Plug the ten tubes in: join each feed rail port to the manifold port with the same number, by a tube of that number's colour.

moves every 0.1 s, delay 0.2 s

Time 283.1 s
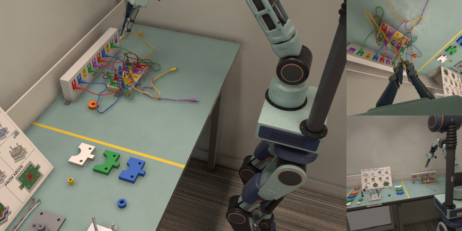C543 R447694566460590484533498406011e551619533

R470541486493528511500
R473545488492527511500
R477550493491525511500
R481554498491521510500
R482549504494514507500
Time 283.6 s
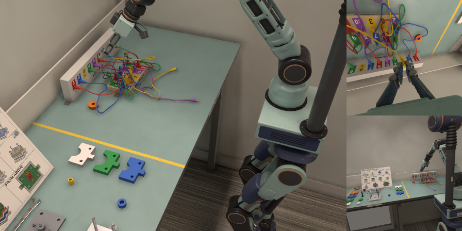C543 R429715558440580498483485403011e544623528

R481540508497507504500
R482525507499503502500
R486512506
R492503503
hold
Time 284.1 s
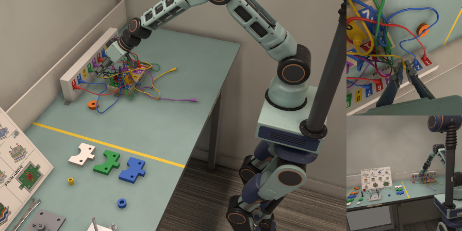C543 R419734560433574504467474409011e534634534

hold
hold
R498501500
R496501500
R496501500
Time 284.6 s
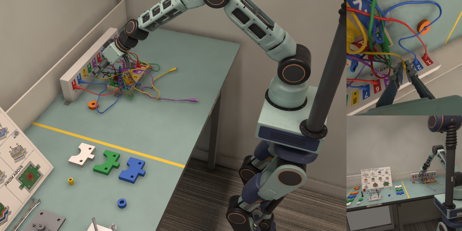C543 R418735561433574504467474409011e534634534

R496500501
R497500502
R497500501
R496500501500500501500
R495499502
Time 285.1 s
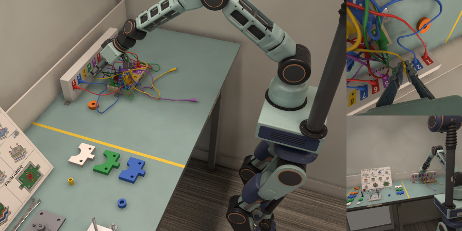C543 R416735561433574504467474409011e532636533

R495499503500501501500
R495499503
hold
R495499503
hold
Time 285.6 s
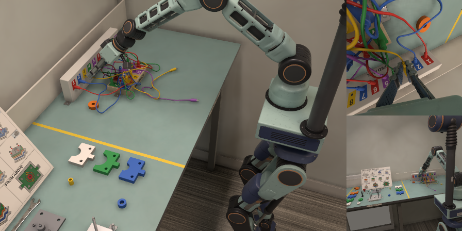C543 R415735561433574504466474409011e532637533

hold
R491498505501501502500
R486497507502501503500
R484496509
R483496509502501504500
R483496509
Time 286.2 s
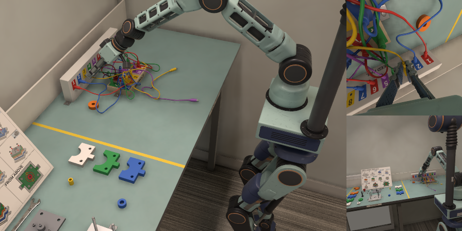C543 R414735561433574503467474409011e530638532

R484497508
R485497508502502504500
R485498508
R485499508
hold
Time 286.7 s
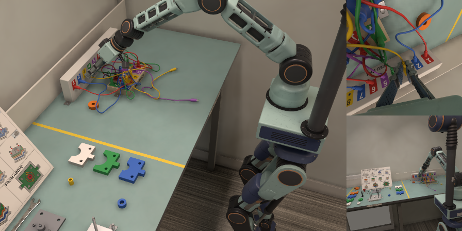C543 R413735561433574504467474409011e530639533

hold
R486499508
R490499506501501503500
R495499503501500501500
R498500502500500500500
R501501500
hold
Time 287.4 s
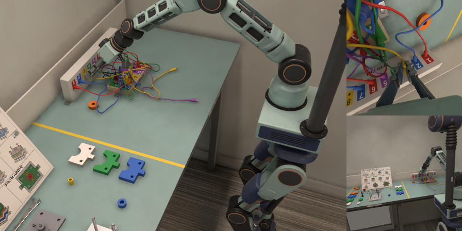C543 R413735561433574503467474409011e530638533

R501501500500500500500
hold
hold
R502501500500500499511
hold
R501500500500500500500
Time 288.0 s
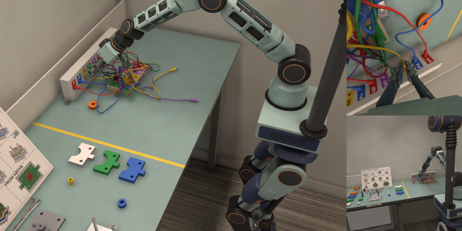C543 R414735561433574504467474409014e531637533

hold
R502497500e503497504
R506492499
R513484499502498499500
R520477498505494497500
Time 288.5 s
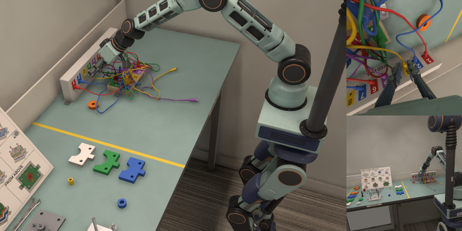C543 R415734561433574504467474409022e533636534

R523472498510488495500
R523470498516480492500
R521471497519473489500
R519473496520470487500
R520476497520470488500
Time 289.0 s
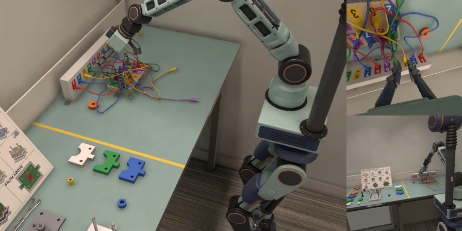C543 R427719560440580503494498400022e542625528

R523480495519469488500
R527487495518468488500
R529496494516467488500
R530504494514467488500
R529508495513467489500
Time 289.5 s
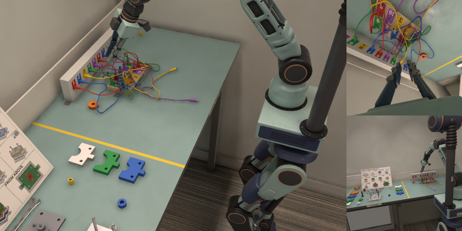C543 R440710558457590502553527420022e548619526

R528511496512466489500
R528512495511465488500
R528513496509465488500
R528514495508465489500
R527514496506465490508
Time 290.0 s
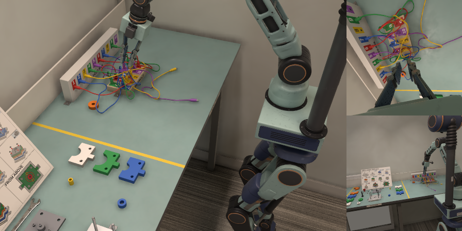C543 R456716555475597501594524477022e551617528

R528514495505464489500
R527515496504464489500
R527518495502464489500
R526522496501469491500
R522526496500478494500
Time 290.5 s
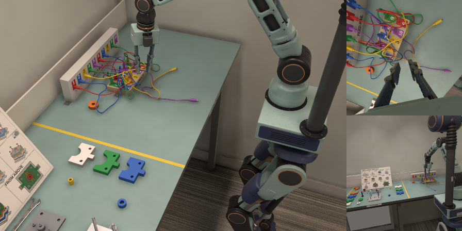C543 R471725553494600500590506544030e552617531

R516526497500487496500
R508521498500495498500
R503513499
R500505500500500500500
hold
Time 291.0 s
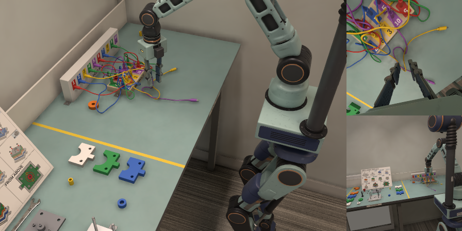C543 R478736552500600500578500563030e550619532

hold
R500502500500500500492
R500506499500500500486
R500511498
R499514498
R499512499
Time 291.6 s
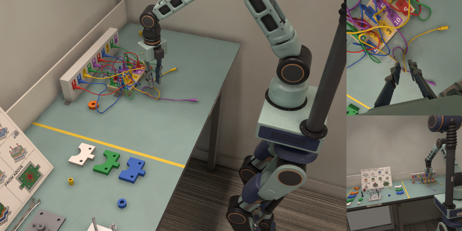C543 R478738552500600500578500563018e549620533

R500508499
R500504499
hold
hold
R500499500500500500484
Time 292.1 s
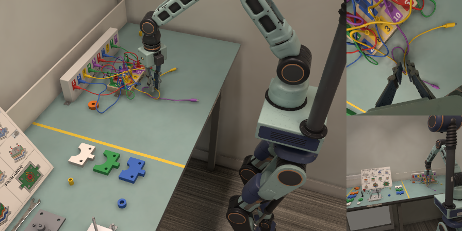C543 R478743551500600500578500563016e547622533

hold
hold
hold
hold
hold
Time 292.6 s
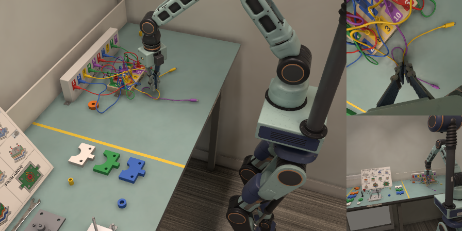C543 R478743551500600500578500563003e547621533

hold
hold
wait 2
R498500496
R496499491
R494497482501502500500
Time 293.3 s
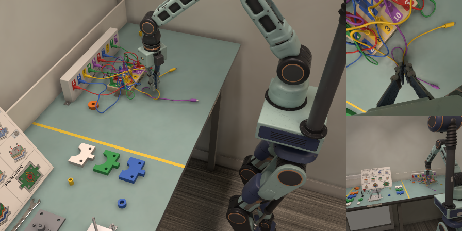C543 R478743550500600500578500563003e547621533

R492495475502505500500
R489494469504511500500
R487494466506518500500e495501474
R486494465508522501500e494502470
R486494465508522502500
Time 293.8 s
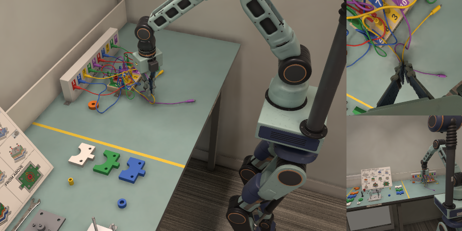C543 R473740536501600505587497549003e545621523

R486493464508522502500
R486491466508523503500
R488484468508523504500
R492479471508521504500
R495475477506515503500
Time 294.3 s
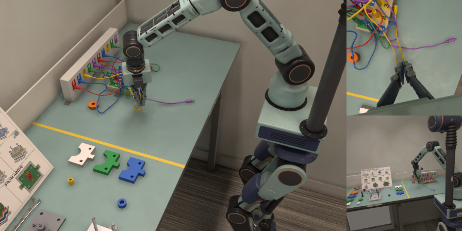C543 R466735517502598520600497508003e542624505

R498476484503509502500
R500481491501505501500
R501488495
R500495497
hold
